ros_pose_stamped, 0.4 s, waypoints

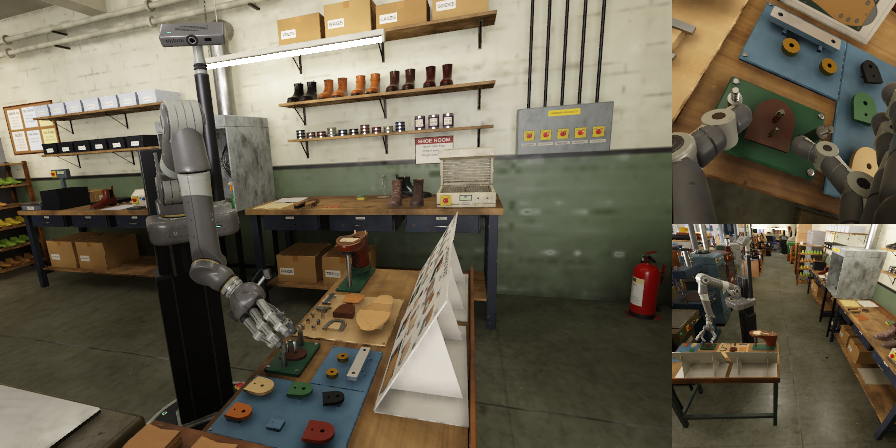R 577 161 882, 57 54 -62, 80 -54 27, 117, tips 0 -43 175, 30 97 175, 0 97 175, -30 20 172. Base. Camera 1471 -145 1367, -86 46 -21, 49 87 -7
pose: {position: {x: 0.5774, y: 0.1608, z: 0.8815}, orientation: {x: -0.767, y: -0.472, z: -0.427, w: 0.089}}
gripper: {position: 0.1166}
thumb: {thumb_x: 0.0000, thumb_y: -0.0432, thumb_z: 0.1753}
index: {index_x: 0.0303, index_y: 0.0967, index_z: 0.1755}
middle: {middle_x: 0.0000, middle_y: 0.0967, middle_z: 0.1755}
ring: {ring_x: -0.0303, ring_y: 0.0196, ring_z: 0.1720}
base: {forward: 0.0000, left: 0.0000, turn_left: 0.000}

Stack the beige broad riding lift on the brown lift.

pose: {position: {x: 0.5811, y: 0.1650, z: 0.8907}, orientation: {x: -0.759, y: -0.489, z: -0.426, w: 0.063}}
gripper: {position: 0.1174}
thumb: {thumb_x: 0.0000, thumb_y: -0.0439, thumb_z: 0.1754}
index: {index_x: 0.0303, index_y: 0.0966, index_z: 0.1753}
middle: {middle_x: 0.0000, middle_y: 0.0966, middle_z: 0.1753}
ring: {ring_x: -0.0303, ring_y: 0.0200, ring_z: 0.1721}
